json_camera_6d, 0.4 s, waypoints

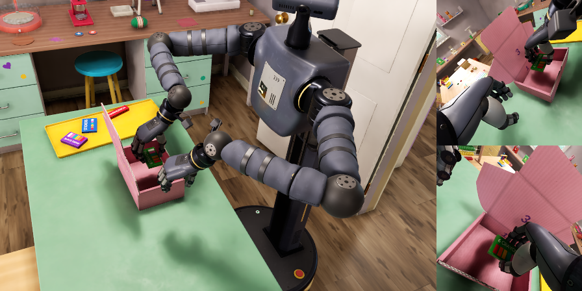R -218 35 1312, -8 76 65, -89 25 -39, 44, tips 15 16 124, 21 75 126, 4 75 126, -12 75 122, -27 71 109. L -112 104 1151, -6 67 74, 99 14 -5, 37, tips 15 -21 124, 21 -73 125, 4 -73 125, -13 -73 122, -28 -75 109. Base. Camera 1853, 7 -76 -64
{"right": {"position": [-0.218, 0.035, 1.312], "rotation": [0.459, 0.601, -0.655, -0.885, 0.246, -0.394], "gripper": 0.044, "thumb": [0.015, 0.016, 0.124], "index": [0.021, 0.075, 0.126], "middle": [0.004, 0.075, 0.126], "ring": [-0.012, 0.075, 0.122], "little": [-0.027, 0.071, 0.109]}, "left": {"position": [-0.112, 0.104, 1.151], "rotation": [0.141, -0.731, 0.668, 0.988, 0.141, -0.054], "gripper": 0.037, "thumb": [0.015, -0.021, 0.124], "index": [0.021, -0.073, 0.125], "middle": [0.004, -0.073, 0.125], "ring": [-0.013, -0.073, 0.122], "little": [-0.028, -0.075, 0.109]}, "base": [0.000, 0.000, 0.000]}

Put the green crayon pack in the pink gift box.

{"right": {"position": [-0.224, 0.082, 1.351], "rotation": [0.459, 0.601, -0.655, -0.886, 0.247, -0.393], "gripper": 0.029, "thumb": [0.015, 0.028, 0.123], "index": [0.021, 0.067, 0.125], "middle": [0.004, 0.071, 0.124], "ring": [-0.013, 0.073, 0.122], "little": [-0.027, 0.071, 0.109]}, "left": {"position": [-0.113, 0.104, 1.151], "rotation": [0.141, -0.731, 0.668, 0.989, 0.141, -0.054], "gripper": 0.036, "thumb": [0.015, -0.021, 0.124], "index": [0.021, -0.072, 0.125], "middle": [0.004, -0.073, 0.125], "ring": [-0.013, -0.073, 0.122], "little": [-0.028, -0.075, 0.110]}, "base": [0.000, 0.000, -0.001]}
